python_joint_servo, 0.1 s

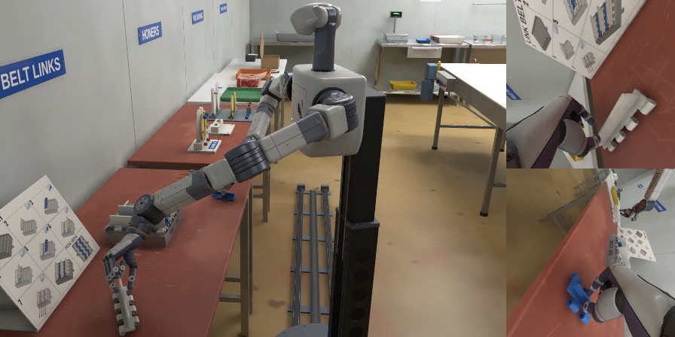R joints -4 78 -54 126 -21 -27 34, 350 -289 28, 46 -25 -85, 48 88 0, 2, tips 15 34 124, 16 58 126, 6 44 70, -10 40 62, -21 40 56. L joints 77 25 -115 48 41 -58 53, 725 386 77, -10 62 -78, -99 -16 0, 10, tips 15 -29 124, 15 -64 126, 6 -43 74, -10 -40 66, -21 -39 60. Torso joints 879. Base. Camera 610 1558 848, -19 -91 -36, -98 20 0
right.servo_j([-0.073, 1.354, -0.940, 2.200, -0.368, -0.467, 0.590])
right.gripper.move(0.002)
right.move_thumb(0.015, 0.034, 0.124)
right.move_index(0.016, 0.058, 0.126)
right.move_middle(0.006, 0.044, 0.070)
right.move_ring(-0.010, 0.040, 0.062)
right.move_little(-0.021, 0.040, 0.056)
left.servo_j([1.341, 0.431, -2.011, 0.841, 0.715, -1.012, 0.922])
left.gripper.move(0.010)
left.move_thumb(0.015, -0.029, 0.124)
left.move_index(0.015, -0.064, 0.126)
left.move_middle(0.006, -0.043, 0.074)
left.move_ring(-0.010, -0.040, 0.066)
left.move_little(-0.021, -0.039, 0.060)
torso.move(0.879)
base.move(0.000, 0.000, 0.000)

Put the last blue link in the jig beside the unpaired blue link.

right.servo_j([-0.031, 1.372, -0.950, 2.238, -0.289, -0.493, 0.538])
right.gripper.move(0.000)
right.move_thumb(0.016, 0.042, 0.122)
right.move_index(0.017, 0.050, 0.123)
right.move_middle(0.006, 0.044, 0.067)
right.move_ring(-0.010, 0.040, 0.059)
right.move_little(-0.021, 0.040, 0.054)
left.servo_j([1.340, 0.431, -2.010, 0.840, 0.716, -1.011, 0.921])
left.gripper.move(0.009)
left.move_middle(0.006, -0.043, 0.073)
